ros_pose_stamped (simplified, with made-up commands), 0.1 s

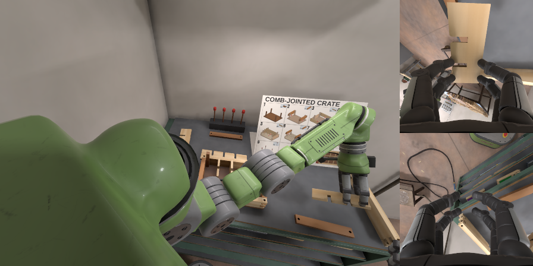R 554 -184 105, 1 5 -100, -27 96 4, 21, tips 18 -19 146, 18 19 146, -18 19 147, -18 -18 146. L 611 -12 146, -18 -54 -82, 87 30 -39, 42, tips 18 28 145, 18 -30 145, -18 -30 146, -18 31 146. Base. Head 56 44. Camera 81 68 647, 40 60 -69, 83 -56 0
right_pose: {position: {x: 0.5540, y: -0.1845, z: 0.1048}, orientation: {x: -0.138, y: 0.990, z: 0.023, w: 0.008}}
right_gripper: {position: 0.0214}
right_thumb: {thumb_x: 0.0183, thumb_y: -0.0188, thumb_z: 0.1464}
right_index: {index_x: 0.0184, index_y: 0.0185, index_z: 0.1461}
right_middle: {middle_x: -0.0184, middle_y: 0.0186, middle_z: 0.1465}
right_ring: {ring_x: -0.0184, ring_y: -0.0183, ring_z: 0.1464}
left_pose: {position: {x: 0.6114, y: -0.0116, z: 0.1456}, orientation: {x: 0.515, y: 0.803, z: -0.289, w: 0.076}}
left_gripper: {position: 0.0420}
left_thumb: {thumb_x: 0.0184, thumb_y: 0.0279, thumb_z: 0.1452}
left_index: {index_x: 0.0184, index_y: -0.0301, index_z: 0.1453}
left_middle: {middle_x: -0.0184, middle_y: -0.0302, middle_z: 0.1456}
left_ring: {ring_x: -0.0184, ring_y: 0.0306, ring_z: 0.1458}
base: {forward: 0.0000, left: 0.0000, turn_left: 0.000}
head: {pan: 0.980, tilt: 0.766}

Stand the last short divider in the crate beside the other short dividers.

right_pose: {position: {x: 0.5400, y: -0.1708, z: 0.1063}, orientation: {x: -0.095, y: 0.993, z: 0.066, w: 0.025}}
right_thumb: {thumb_x: 0.0183, thumb_y: -0.0195, thumb_z: 0.1464}
right_index: {index_x: 0.0184, index_y: 0.0189, index_z: 0.1461}
right_middle: {middle_x: -0.0184, middle_y: 0.0187, middle_z: 0.1465}
right_ring: {ring_x: -0.0184, ring_y: -0.0183, ring_z: 0.1459}
left_pose: {position: {x: 0.6117, y: -0.0137, z: 0.1399}, orientation: {x: 0.515, y: 0.803, z: -0.289, w: 0.076}}
left_gripper: {position: 0.0271}
left_thumb: {thumb_x: 0.0184, thumb_y: 0.0097, thumb_z: 0.1390}
left_index: {index_x: 0.0184, index_y: -0.0008, index_z: 0.1347}
left_middle: {middle_x: -0.0184, middle_y: 0.0008, middle_z: 0.1344}
left_ring: {ring_x: -0.0184, ring_y: -0.0015, ring_z: 0.1340}
base: {forward: 0.0001, left: 0.0000, turn_left: 0.000}
